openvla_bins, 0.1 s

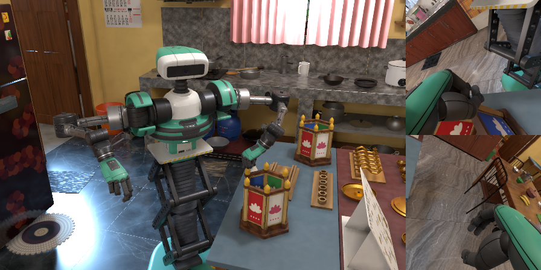R -283 211 1270, 1 91 40, 67 29 -68, 34, tips 15 22 124, 24 71 125, 6 72 125, -10 40 66, -21 39 60. L 209 159 1625, 1 92 40, 99 -8 14, 0, tips 35 -65 102, 21 -42 64, 5 -40 63, -10 -38 58, -22 -37 55. Base. Camera 1031, -2 -92 -40

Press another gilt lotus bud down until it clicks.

128 128 128 128 128 128 92 128 128 128 128 128 128 128 128 128 128 128 128 128 128 128 128 131 129 128 128 128 0 128 128 128 128 128 128 128 128 128 128 128 128 128 128 128 128 128 128
